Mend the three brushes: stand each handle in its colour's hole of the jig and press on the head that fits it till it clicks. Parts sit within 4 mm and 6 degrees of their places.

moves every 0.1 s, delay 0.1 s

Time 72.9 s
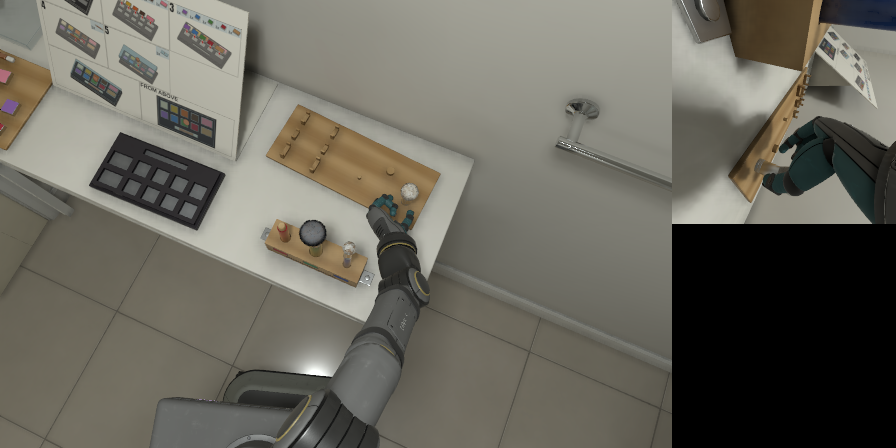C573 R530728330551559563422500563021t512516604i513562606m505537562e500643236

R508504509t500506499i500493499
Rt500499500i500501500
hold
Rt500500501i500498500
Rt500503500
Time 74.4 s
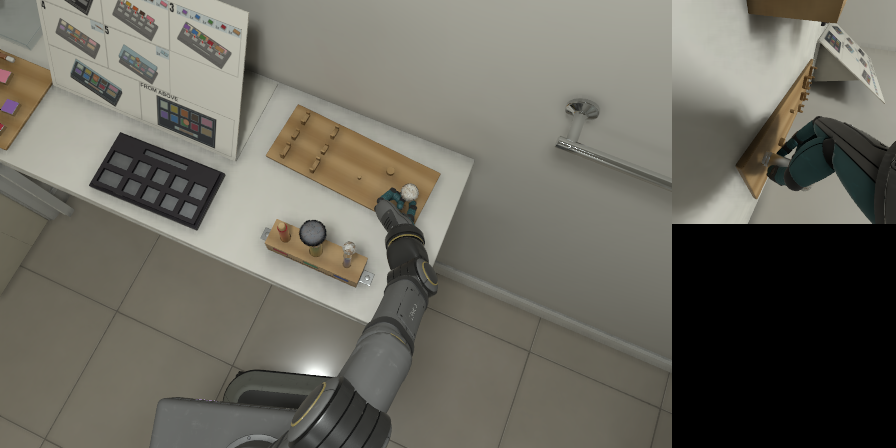C573 R533730333551559563422500563005t513526604i513551605m505537560e503646239

hold
Ri505472485m500500497
hold
hold
R500489500m500500498
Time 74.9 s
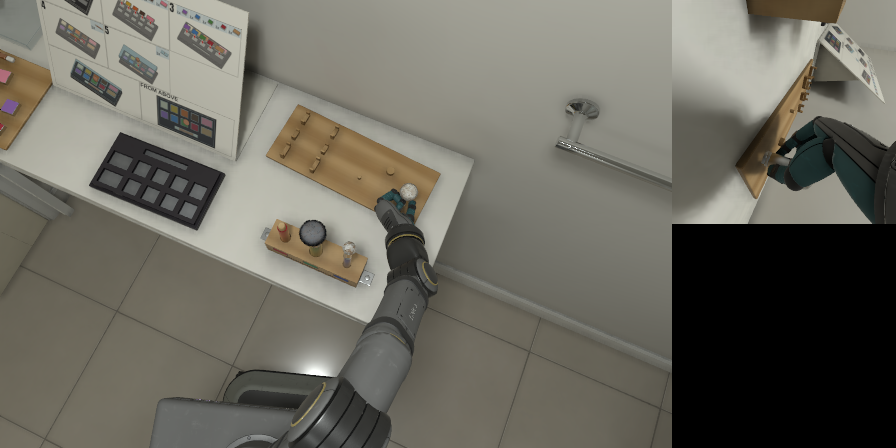C573 R533730333551559563422500563005t513527604i514551605m505537556e503646239

R500479500
R499469501502501500500
R498467502504502501500m500501498
R499467508508506504500
R500469515511509506500
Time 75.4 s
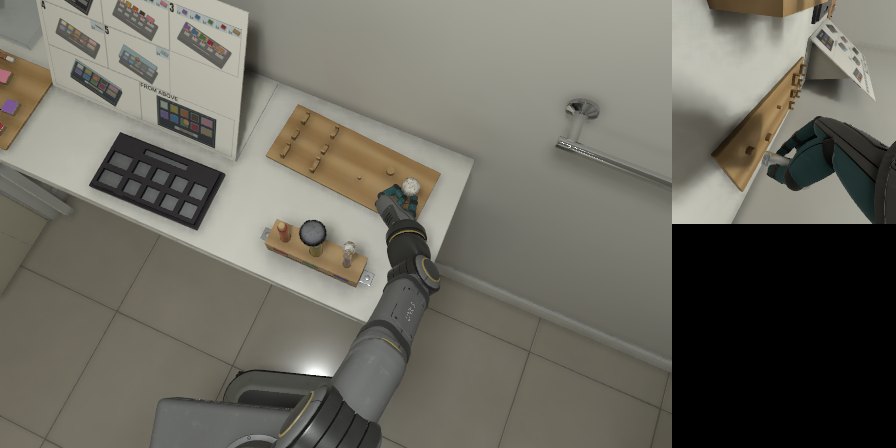C573 R533722333552558563423499564005t513527604i514551605m505537554e500642236

R501471528510514508500
R501472539506518509500
R496472545499520510500
R489470544494521510500
R480467536490521509500
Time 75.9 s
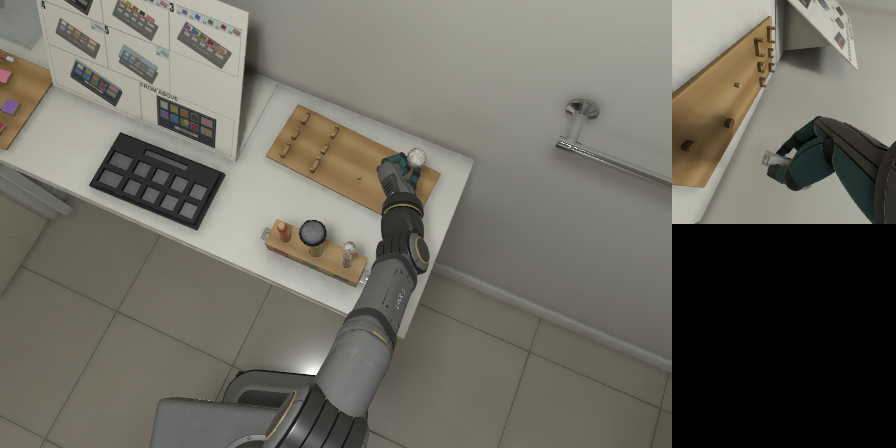C573 R533710344557558558438484577005t513527604i514551605m505538553e497642238

R474463526488520508500
R467459511486519508500
R463456497486518508500
R459456482486516507500
R457457471486514505500
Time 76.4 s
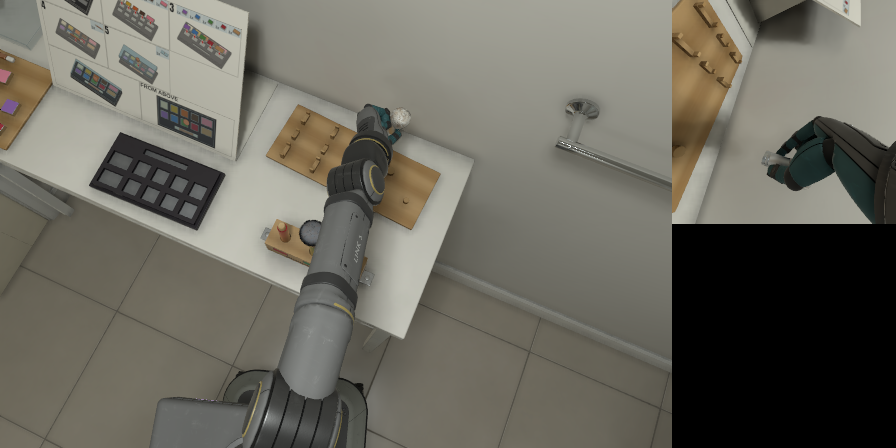C573 R522695353562572530463493593005t513527604i514551605m505538553e490640241

R456460461488511503500
R455464456490508501500
R454470452493506499500
R453475451496505498500
R452484449499506496500
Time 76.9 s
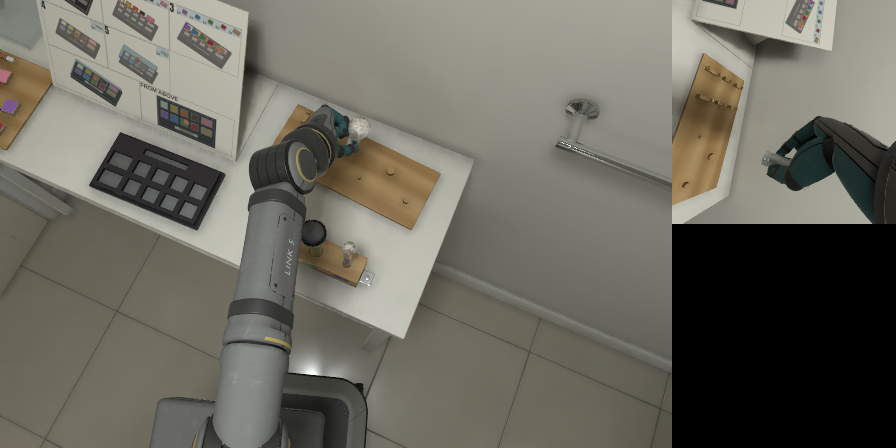C573 R504679337562578509478506597005t513527604i514551605m505538553e478633230

R452493449502507494500
R456507453504508492500
R461520460504509491500
R468532471504509490500
R474540481504509489500
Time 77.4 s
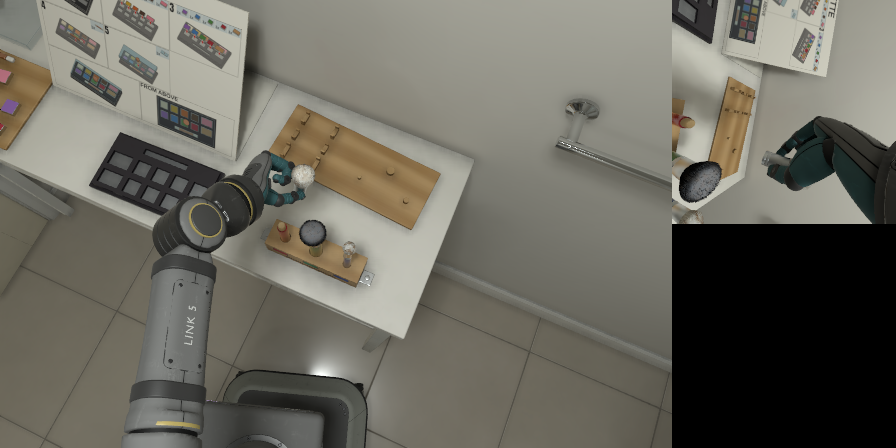C573 R485677317569572505488505599005t513527604i514551605m505538553e464630211

R481545492504508489500
R486547499505507490500
R491542503505505493500
R495534504504503495500
R498521503
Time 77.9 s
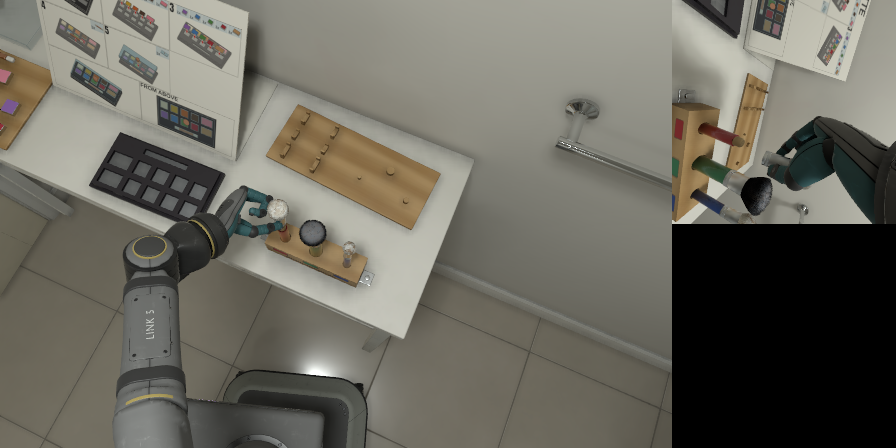C573 R477694312579561501499500600005t513527604i514551605m505538553e467630219

R499511502
hold
R501501501
hold
hold
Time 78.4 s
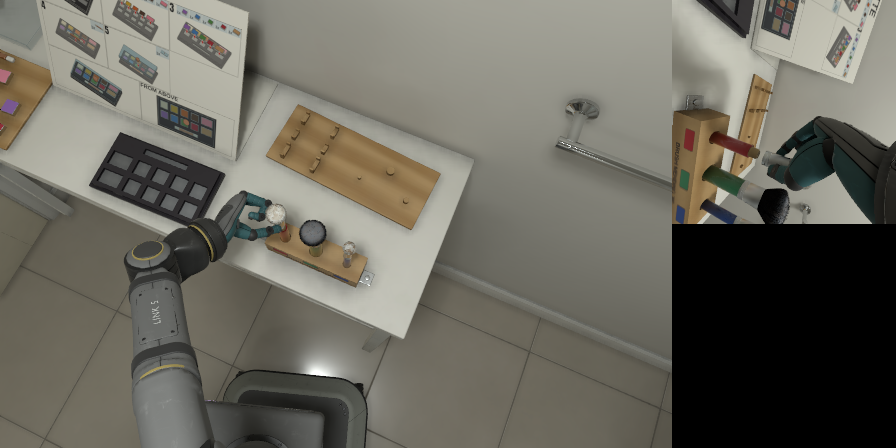C573 R476700312581559501501498600005t513527604i514551605m505538553e470631225

R501500500
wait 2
R501501500501501500500
R501503500
R502505500502500501500
R501507500t505527487i505472485
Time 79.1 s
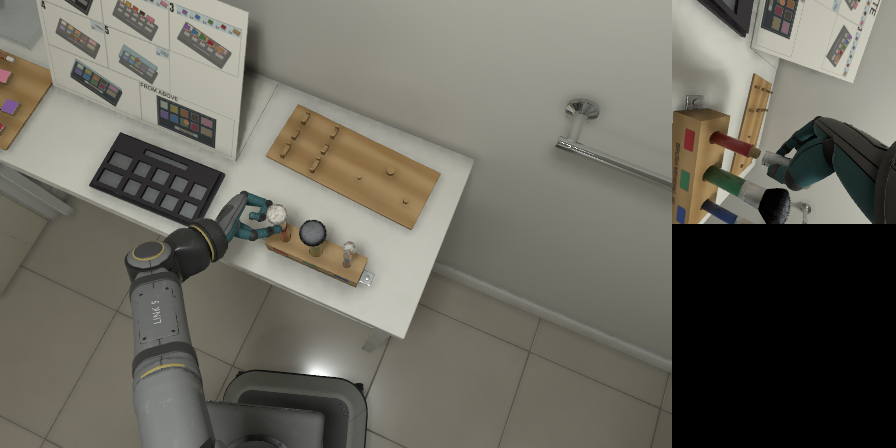C573 R477700312581559501501497600005t513527604i514551605m505538553e470631225

R501507500
R501507501501500500500
R501507501e507502507
R501506501
R501506500
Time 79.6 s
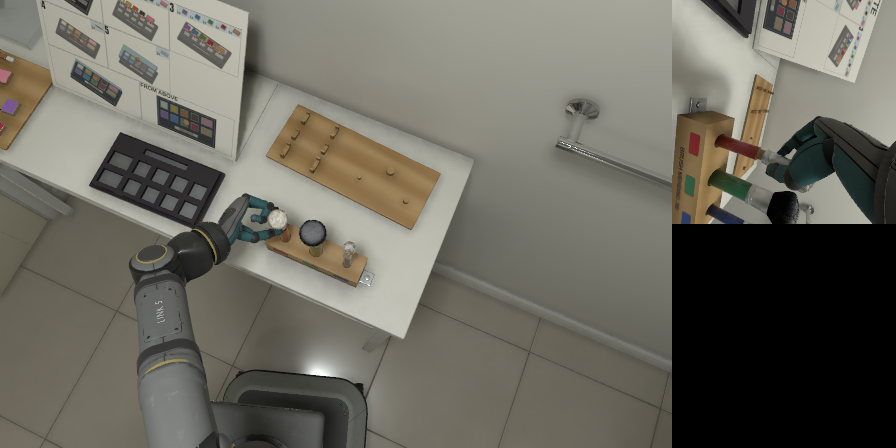C573 R477703313580560502501495600005t515527604i513551605m505538553e471631226

R501506500
R501506500
R501506500t502527488
R501507501
R501507501
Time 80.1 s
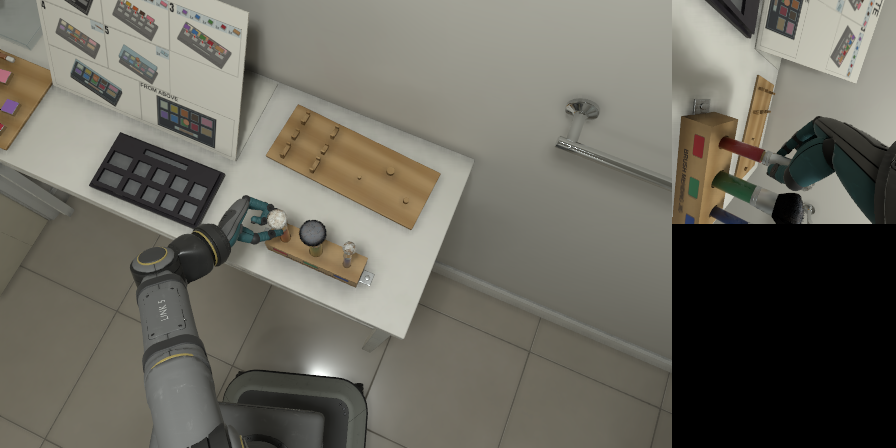C573 R477705312580559502501495600005t513527603i513552605m505538553e472632228

R501508501
R502507500
R502507500t508527488
R502508500
R502509500
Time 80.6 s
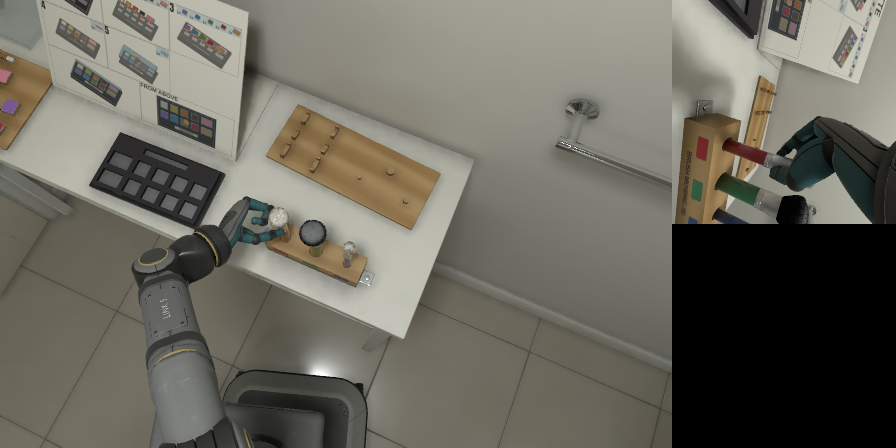C573 R477706313580559503501494600005t510527603i513551605m505538553e473632230

hold
R501499501500500500500
hold
Rt511527488
hold
